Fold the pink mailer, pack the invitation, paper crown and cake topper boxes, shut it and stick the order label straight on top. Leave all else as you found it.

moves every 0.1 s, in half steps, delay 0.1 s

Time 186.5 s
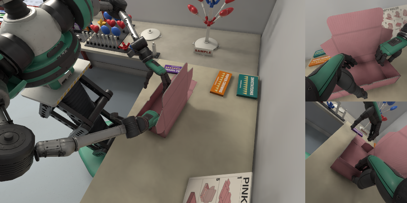C553 R477682349503600505550494586011t515536623i520563625m504563625r487562622l473561609e411586284 L484664389488589455409509541085t515514622i521414626m504413626r488415621l472412609e436615499

Rm500490495r501493498 L476496466506506497500i500504500m500505500r500505500l500504500e508526477
L476496466508506498500i500504500m500505500r500505500l500504500e511526476
L476496466509504496500i500505500m500505500r500505500l500505500e510528474
L475498467509504496500i500505500m500505500r500505500l500504500e508532470
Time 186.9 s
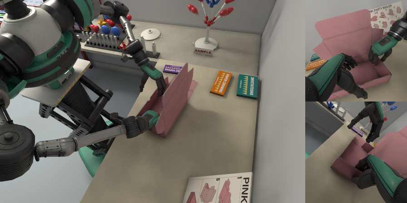C553 R477682349503600505550494586011t515536623i520562625m503562624r487561622l473561609e411587284 L479663382489591460411508545079t515514622i521420626m504419626r488421621l472420609e437621494

L475496467509506496500i500505500m500506500r500505500l500504500e506530469
L477498467509506496500i500505500m500506500r500505500l500504500
L478500465506504497500i500505500m500506500r500505500l500504500
L479508460i500506500m500506500r500505500l500504500
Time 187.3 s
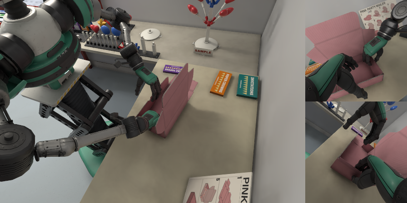C553 R477682349503600505550494586011t515536623i520562625m503562624r487561622l473561609e411586284 L474662376490594466413508548073t515514622i521426626m504427626r488427621l472425609e439627488

L480514459i500506500m500506500r500505500l500504500
Rt501521492 L482516458i500506500m500506500r500505500l500505500
L482516458i500506500m500506500r500505500l500505500
L482516458i500506500m500506500r500505500l500505500
